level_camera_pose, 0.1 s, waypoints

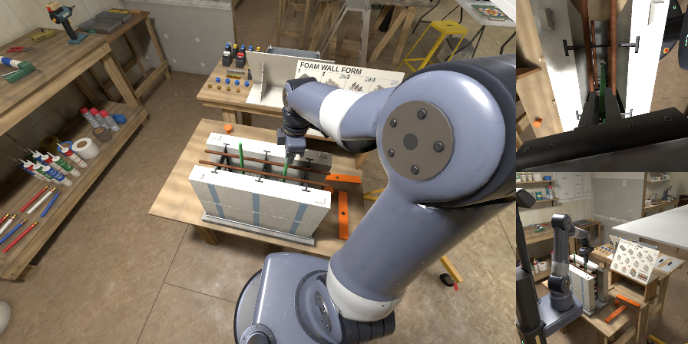R 98 502 392, 1 100 0, 2 0 -100, 12. Base. Head 13 56. Camera 908, 0 83 56, 100 0 0
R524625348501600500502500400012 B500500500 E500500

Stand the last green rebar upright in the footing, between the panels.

R525625348501600500503500400002 E498499
